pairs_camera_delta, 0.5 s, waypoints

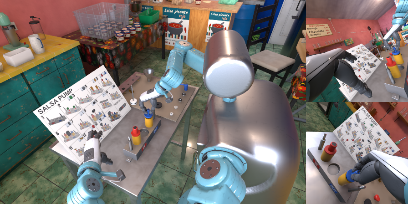R -22 45 877, 1 77 64, -98 -14 18, 5, tips 15 36 124, 21 55 125, 4 56 125. L -180 169 676, 11 19 98, 42 88 -22, 96, tips 15 12 123, 21 -106 124, 4 -106 125. Base. Camera 730, -3 -77 -63

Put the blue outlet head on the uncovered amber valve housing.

R: position x=+1 y=+8 z=+6 grip=-5 thumb thumb_x=+1 thumb_y=+12 thumb_z=-4 index index_x=-1 index_y=-7 index_z=-3 middle middle_x=+0 middle_y=-7 middle_z=-3 | base forward=+0 left=+0 turn_left=+0.0
